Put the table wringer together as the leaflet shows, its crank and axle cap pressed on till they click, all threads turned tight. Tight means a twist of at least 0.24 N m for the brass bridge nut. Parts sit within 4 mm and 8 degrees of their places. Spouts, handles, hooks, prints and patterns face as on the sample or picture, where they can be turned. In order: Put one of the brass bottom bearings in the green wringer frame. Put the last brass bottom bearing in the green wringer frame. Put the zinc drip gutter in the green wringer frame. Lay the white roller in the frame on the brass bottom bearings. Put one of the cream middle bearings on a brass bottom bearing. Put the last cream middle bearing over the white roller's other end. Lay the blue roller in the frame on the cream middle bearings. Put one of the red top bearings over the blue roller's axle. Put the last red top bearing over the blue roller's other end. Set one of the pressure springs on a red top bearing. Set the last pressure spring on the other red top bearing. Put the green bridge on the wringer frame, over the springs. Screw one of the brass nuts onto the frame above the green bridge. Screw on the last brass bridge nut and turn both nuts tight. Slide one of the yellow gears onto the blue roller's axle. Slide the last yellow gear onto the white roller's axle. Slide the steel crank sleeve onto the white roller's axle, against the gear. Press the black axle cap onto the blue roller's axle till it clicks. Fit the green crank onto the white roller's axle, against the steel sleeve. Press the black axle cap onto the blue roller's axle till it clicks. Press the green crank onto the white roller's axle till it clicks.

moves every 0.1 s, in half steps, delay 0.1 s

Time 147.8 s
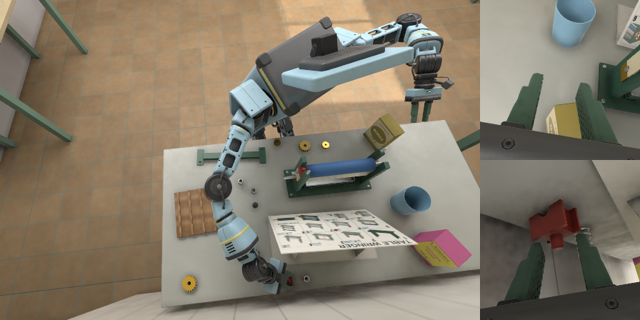C568 R544765227567571477532501595035e474707307 L677710376509564424401501488036e683696492

R500500500
R500500500500500500494
hold
R500500500500500500494
hold
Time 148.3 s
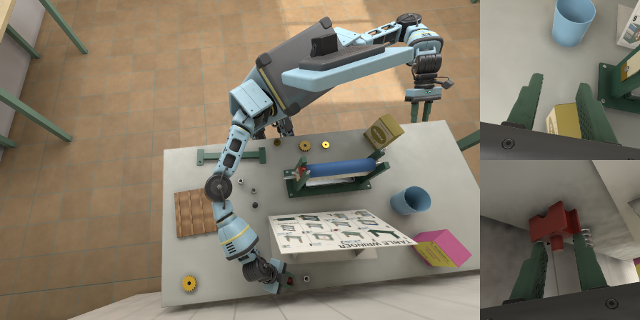C568 R544765227567571477532501595023e474707307 L677710376509564424401501488036e683696492

R500500500500500500494
hold
R500500500500500500494
hold
R500500500500500500496
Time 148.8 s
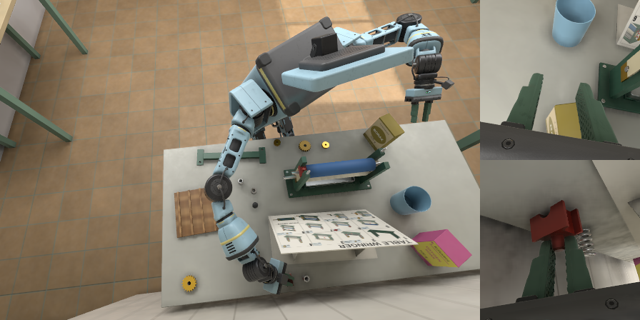C568 R544765227567571477532501595012e474707307 L677710376509564424401501488036e683696492

hold
R500500500500500500496
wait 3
R500480500
R496462504
R475456526500498500500
R452462551
R435474566500496500500
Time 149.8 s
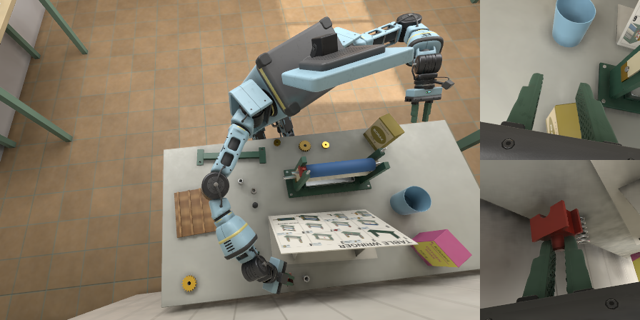C568 R540758231567571477531501595012e464704311 L677710376509564424401501488036e683696492

R431486573
R430494574503496500500
R430494574503496500500
R431496573
R429498576500496500500
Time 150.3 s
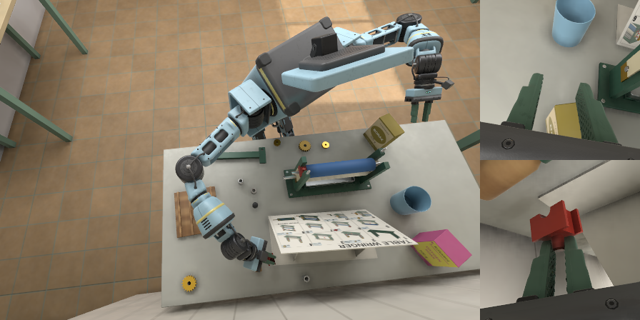C568 R522754251568571479529501596012e442704329 L677710376509564424401501488036e683696492

R431500576500494500500e441510577
R430506574e447514579 Le500494500
R431512573503496500500e453514579
R437518567501496499500e463510575
R453534549e476510552
